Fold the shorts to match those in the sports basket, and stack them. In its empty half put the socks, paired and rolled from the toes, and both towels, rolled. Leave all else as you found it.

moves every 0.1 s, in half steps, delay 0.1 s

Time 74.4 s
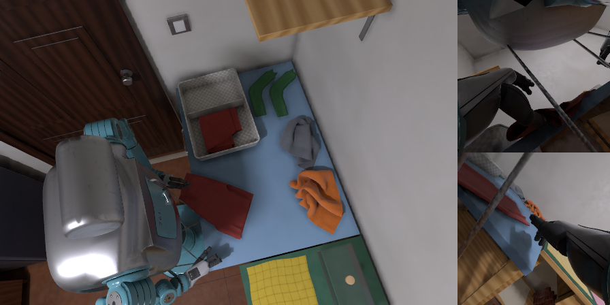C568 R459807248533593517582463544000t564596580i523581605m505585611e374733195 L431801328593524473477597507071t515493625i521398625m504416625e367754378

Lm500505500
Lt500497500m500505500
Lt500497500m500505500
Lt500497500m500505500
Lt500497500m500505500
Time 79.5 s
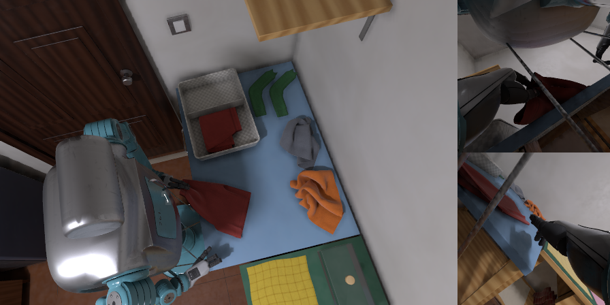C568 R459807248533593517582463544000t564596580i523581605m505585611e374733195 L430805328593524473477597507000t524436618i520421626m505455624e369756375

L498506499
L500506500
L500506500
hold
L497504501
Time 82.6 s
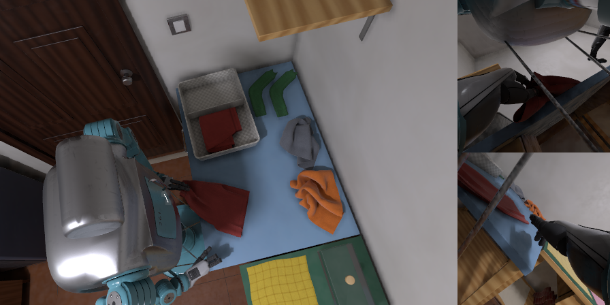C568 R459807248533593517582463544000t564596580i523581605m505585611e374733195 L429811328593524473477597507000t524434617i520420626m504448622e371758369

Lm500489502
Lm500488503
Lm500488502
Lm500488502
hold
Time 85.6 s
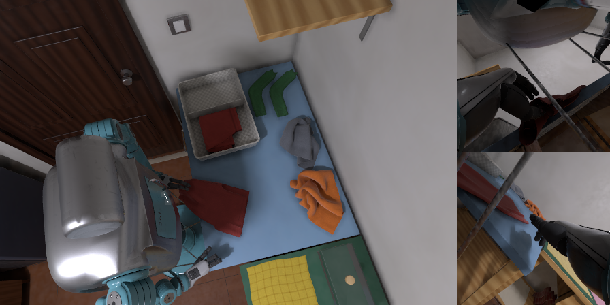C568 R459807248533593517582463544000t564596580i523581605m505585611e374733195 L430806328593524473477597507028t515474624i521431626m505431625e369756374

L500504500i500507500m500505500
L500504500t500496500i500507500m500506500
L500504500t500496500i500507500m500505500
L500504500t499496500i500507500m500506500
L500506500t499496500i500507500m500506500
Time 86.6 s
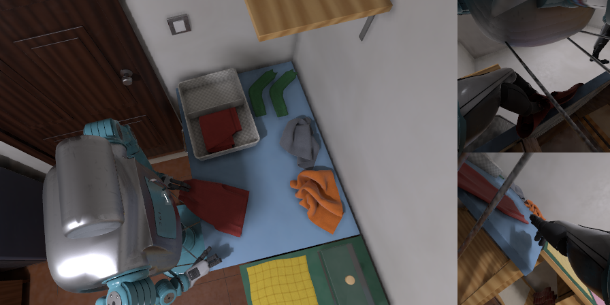C568 R459807248533593517582463544000t564596580i523581605m505585611e374733195 L430808328593524472477597507003t515466625i521448626m505447626e370757372

Lt501489497i499507498m500503498
Lt501485496i499509497m500504498
Lt501483495i499511496m500506497
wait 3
L504484499501500503500e486490517
L509464499501500504500
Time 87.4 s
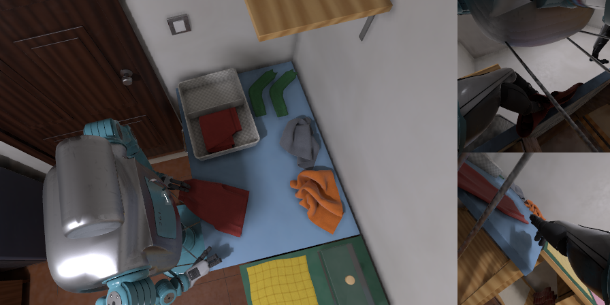C568 R459807248533593517582463544000t564596580i523581605m505585611e374733195 L430808328593525473476597507001t515465626i523450626m504449626e369757373

L515446499503500505500i497510496
L521434498502500507500
L528428498502500507500
L532430498502500507500
L537434495501500509500
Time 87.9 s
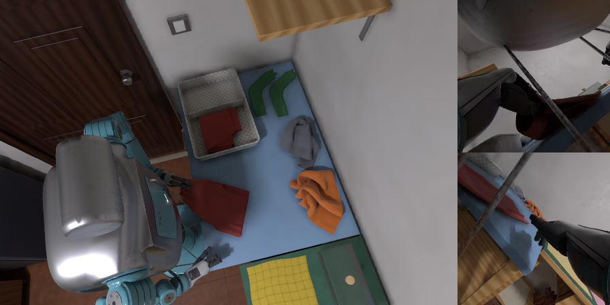C568 R459807248533593517582463544000t564596580i523581605m505585611e374733195 L435793328591531474470595509001t514465626i521449626m504449626e365749384

L544438493501500509500
L551442493503498509500
L556446495503498509500
L561448494503498509500
L563450493501498509500
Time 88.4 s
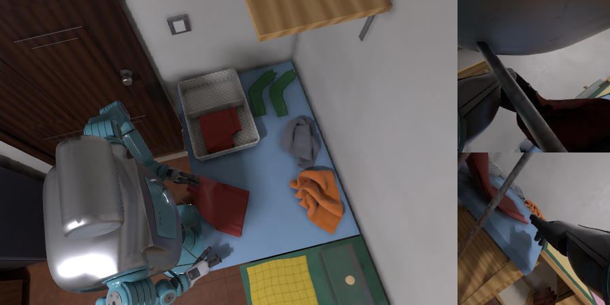C568 R459807248533593517582463544000t564596580i523581605m505585611e374733195 L448778326588540476461592511001t514465626i521449626m504449626e365742392

L563450493501498509500
L563448495504498508500
L561450494504498508500
L559450492502496507500e510520482
L562450490500496506500
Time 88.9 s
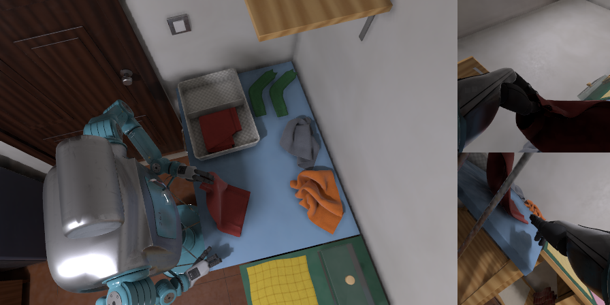C568 R459807248533593517582463544000t564596580i523581605m505585611e374733195 L465765325585548479454588512001t514465626i521449626m504449626e369743393

L562452489500496506500
L564452489501494504500
L564454489501494504500
L564454491503496505500
L561454492502496507500e578508500
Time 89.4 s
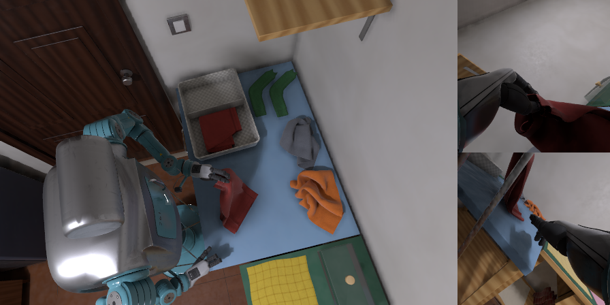C568 R459807248533593517582463544000t564596580i523581605m505585611e374733195 L482753322584552483449586510001t514465626i521449626m504449626e377751386

L558452497500496506500e580500505
L556452501500496506500e578494506
L553448506501494504500e574488505
L548442513501492503500
L548434520501492503500
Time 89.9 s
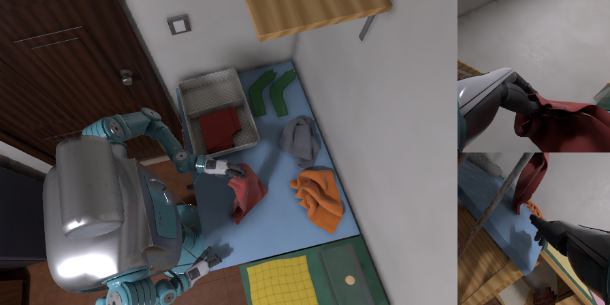C568 R459807248533593517582463544000t564596580i523581605m505585611e374733195 L498738323582556488444583508001t514465626i521449626m504449626e400750387

L548428526501492503500
L545424529501492503500
L542426532499490502500
L536434532499490502500e553462513
L529446533499490502500
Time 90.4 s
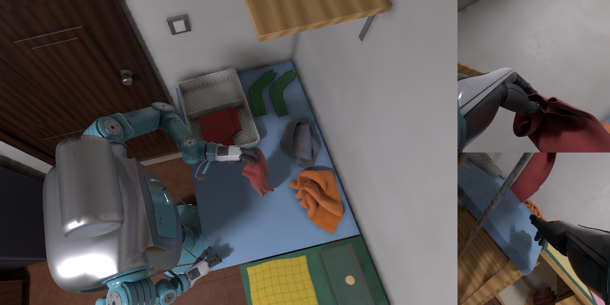C568 R459807248533593517582463544000t564596580i523581605m505585611e374733195 L509720331581558494442581504001t514465626i521449626m504449626e417741390

L521462534501490503500
L512478535501492503500
L506490542499492502500
L501496551499492502500
L494496559500492500500
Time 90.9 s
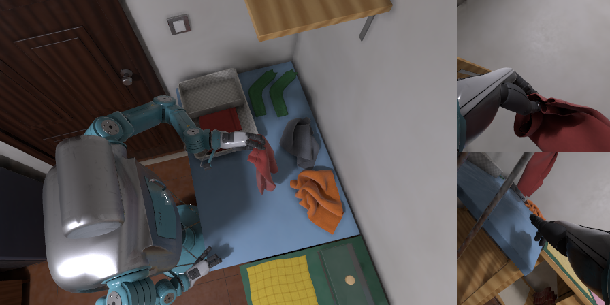C568 R459807248533593517582463544000t564596580i523581605m505585611e374733195 L512714342580560501440580499001t514465626i521449626m504449626e418736394

L489496568500492500500e462476540
L486498575499492502500
L482496582499492502500
L478496589501492503500
L475498591501492503500
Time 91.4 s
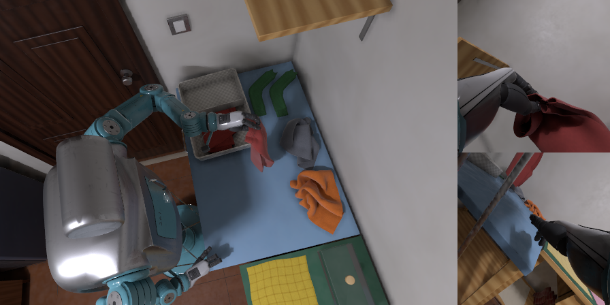C568 R459807248533593517582463544000t564596580i523581605m505585611e374733194 L508714363579561506439579495001t514465626i521449626m504449626e404729406

L477498577499494502500
L484500556500496500500e452464525
L492500531
L497500510500498500500
hold
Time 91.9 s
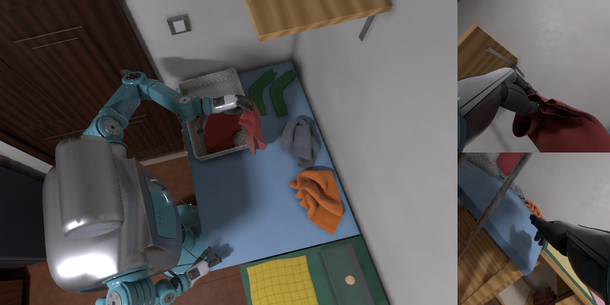C568 R459807248533593517582463544000t564596580i523581605m505585611e374733195 L504714376578562509439579493001t514465626i521449626m504449626e394722411

hold
L500498500
hold
hold
hold
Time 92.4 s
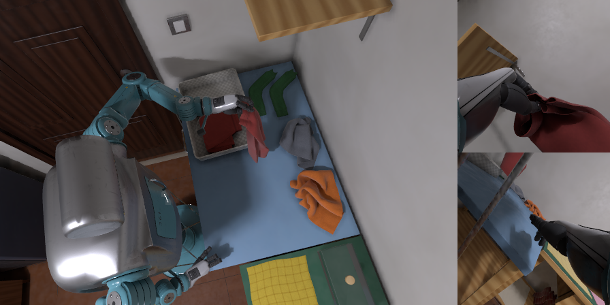C568 R459807248533593517582463544000t564596580i523581605m505585611e374733195 L504713375578562509439579493001t514465626i521449626m504449626e394722411

hold
hold
hold
hold
hold
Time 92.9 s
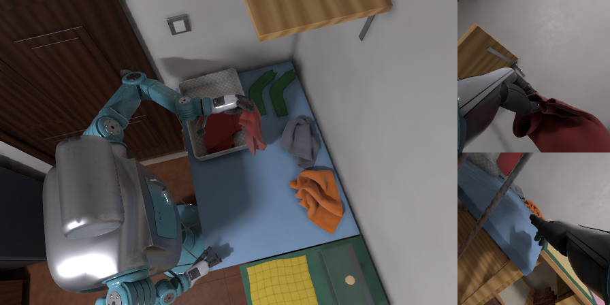C568 R459807248533593517582463544000t564596580i523581605m505585611e374733195 L504713375578562509439579493001t514465626i521449626m504449626e394722411

hold
hold
hold
hold
hold
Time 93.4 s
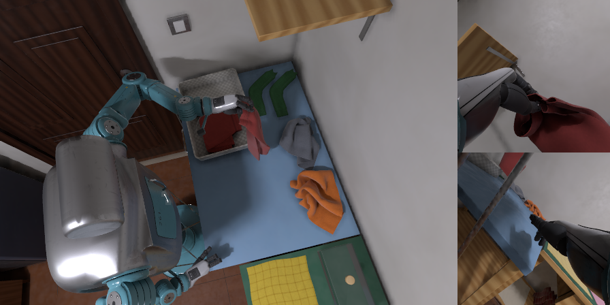C568 R459807248533593517582463544000t564596580i523581605m505585611e374733195 L504713375578562509439579493001t514465626i521449626m504449626e394722411

hold
hold
hold
hold
hold
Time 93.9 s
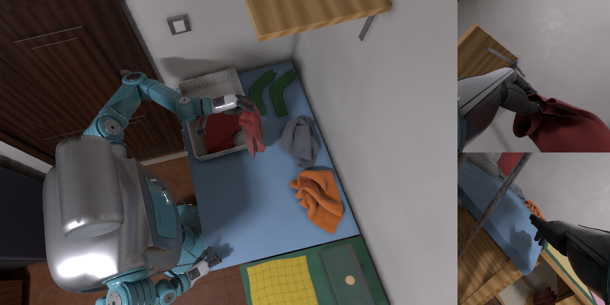C568 R459807248533593517582463544000t564596580i523581605m505585611e374733195 L504713375578562509439579493001t514465626i521449626m504449626e394722411

hold
hold
hold
hold
hold
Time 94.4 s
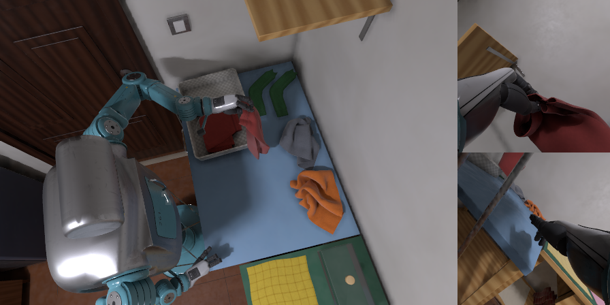C568 R459807248533593517582463544000t564596580i523581605m505585611e374733195 L504713375578562509439579493001t514465626i521449626m504449626e394722411

hold
hold
hold
hold
hold
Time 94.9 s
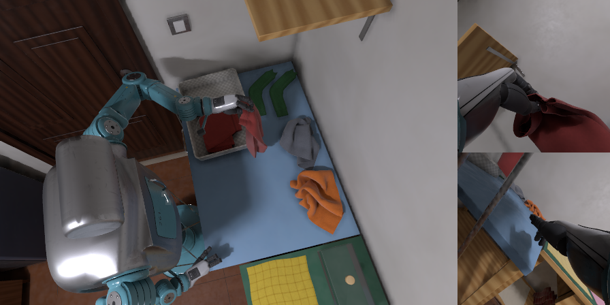C568 R459807248533593517582463544000t564596580i523581605m505585611e374733195 L504713375578562509439579493001t514465626i521449626m504449626e394722411

hold
hold
hold
hold
hold
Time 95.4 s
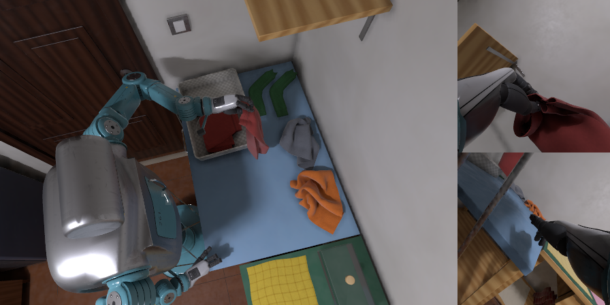C568 R459807248533593517582463544000t564596580i523581605m505585611e374733195 L504713375578562509439579493001t514465626i521449626m504449626e394722411

hold
hold
hold
hold
hold
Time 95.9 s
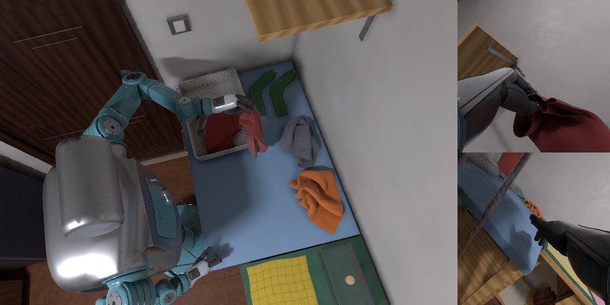C568 R459807248533593517582463544000t564596580i523581605m505585611e374733195 L504713375578562509439579493001t514465626i521449626m504449626e394722411

hold
hold
hold
hold
hold
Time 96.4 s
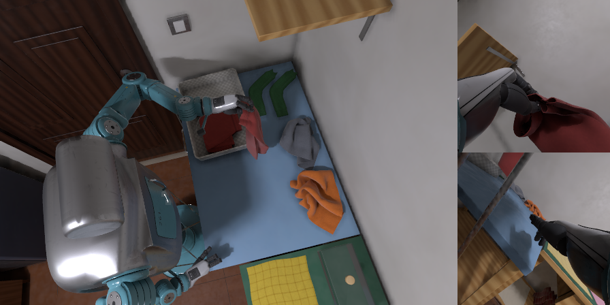C568 R459807248533593517582463544000t564596580i523581605m505585611e374733195 L504713375578562509439579493001t514465626i521449626m504449626e394722411

hold
hold
hold
hold
hold
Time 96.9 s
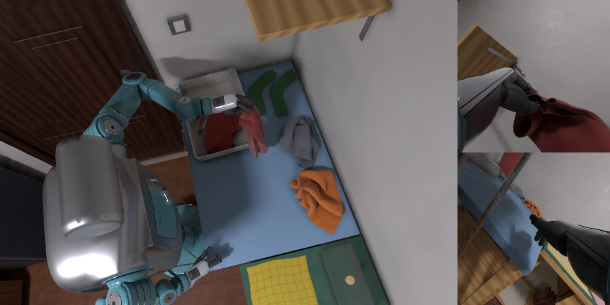C568 R459807248533593517582463544000t564596580i523581605m505585611e374733195 L504713375578562509439579493001t514465626i521449626m504449626e394722411

hold
hold
hold
hold
hold
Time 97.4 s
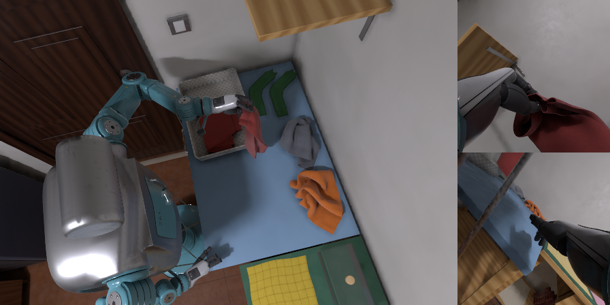C568 R459807248533593517582463544000t564596580i523581605m505585611e374733195 L504713375578562509439579493001t514465626i521449626m504449626e394722411

hold
hold
hold
hold
hold
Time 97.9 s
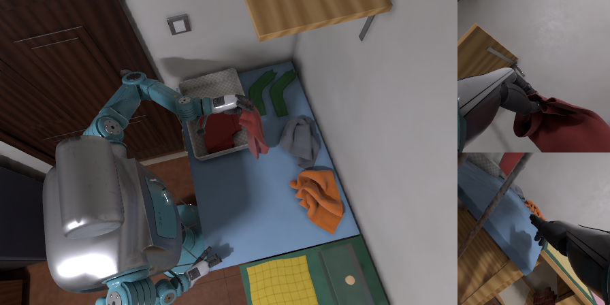C568 R459807248533593517582463544000t564596580i523581605m505585611e374733195 L504713375578562509439579493001t514465626i521449626m504449626e394722411

hold
hold
hold
hold
hold
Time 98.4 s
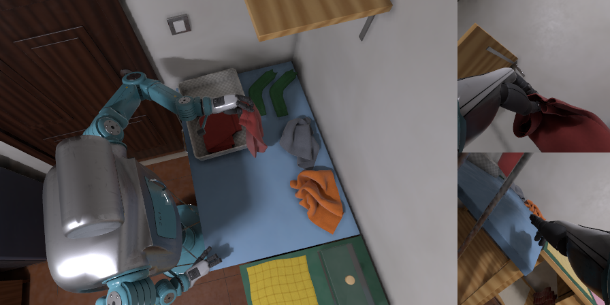C568 R459807248533593517582463544000t564596580i523581605m505585611e374733195 L504713375578562509439579493001t514465626i521449626m504449626e394722411

hold
hold
hold
hold
hold
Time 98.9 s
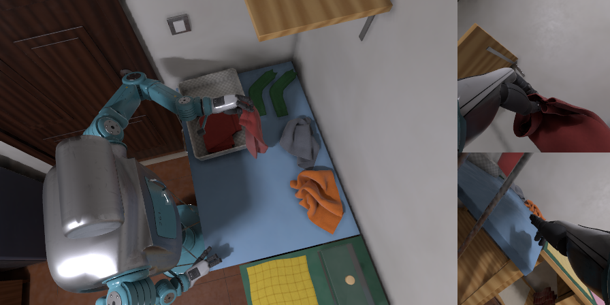C568 R459807248533593517582463544000t564596580i523581605m505585611e374733195 L504713375578562509439579493001t514465626i521449626m504449626e394722411

hold
hold
hold
hold
hold
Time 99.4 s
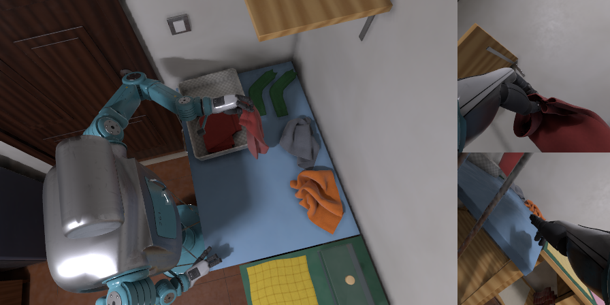C568 R459807248533593517582463544000t564596580i523581605m505585611e374733195 L504713375578562509439579493001t514465626i521449626m504449626e394722411

hold
hold
hold
hold
hold
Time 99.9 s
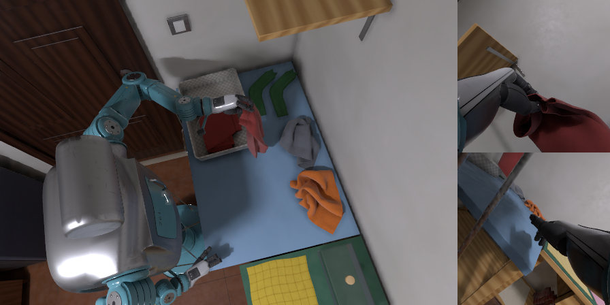C568 R459807248533593517582463544000t564596580i523581605m505585611e374733195 L504713375578562509439579493001t514465626i521449626m504449626e394722411

hold
hold
hold
hold
hold
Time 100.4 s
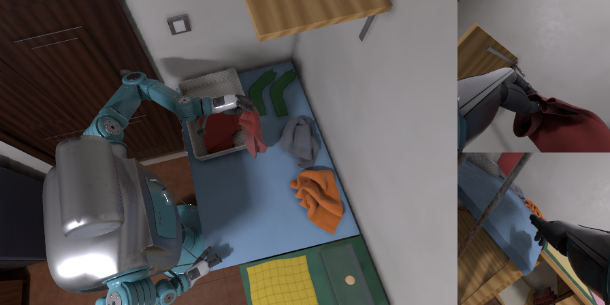C568 R459807248533593517582463544000t564596580i523581605m505585611e374733195 L504713375578562509439579493001t514465626i521449626m504449626e394722411

hold
hold
hold
hold
hold
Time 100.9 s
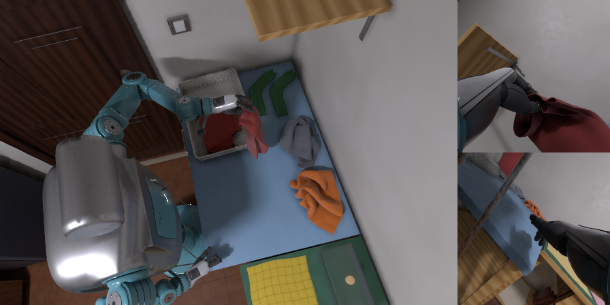C568 R459807248533593517582463544000t564596580i523581605m505585611e374733195 L504713375578562509439579493001t514465626i521449626m504449626e394722411

hold
hold
hold
hold
hold
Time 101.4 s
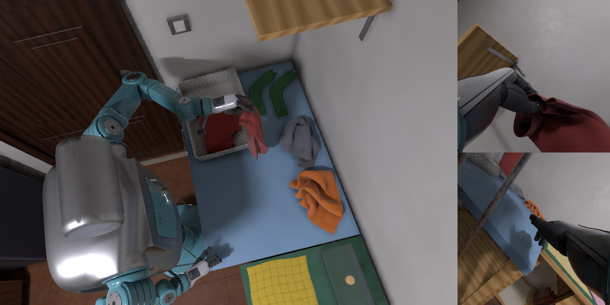C568 R459807248533593517582463544000t564596580i523581605m505585611e374733195 L504713375578562509439579493001t514465626i521449626m504449626e394722411

hold
hold
hold
hold
hold
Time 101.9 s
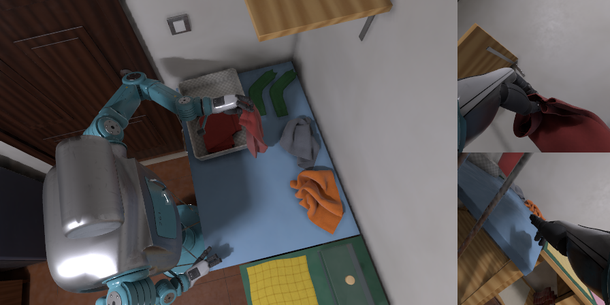C568 R459807248533593517582463544000t564596580i523581605m505585611e374733195 L504713375578562509439579493001t514465626i521449626m504449626e394722411

hold
hold
hold
hold
hold
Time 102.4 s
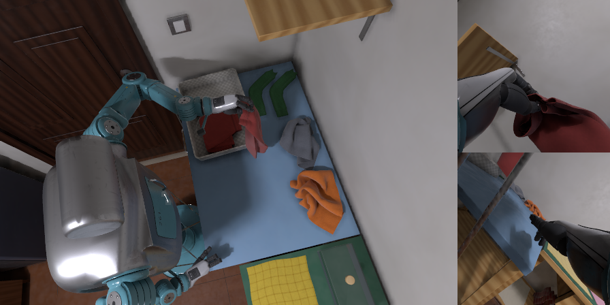C568 R459807248533593517582463544000t564596580i523581605m505585611e374733195 L504713375578562509439579493001t514465626i521449626m504449626e394722411

hold
L502496501499500504500
L502490501500498506500
L504482501499498510500
L504478499498498514500
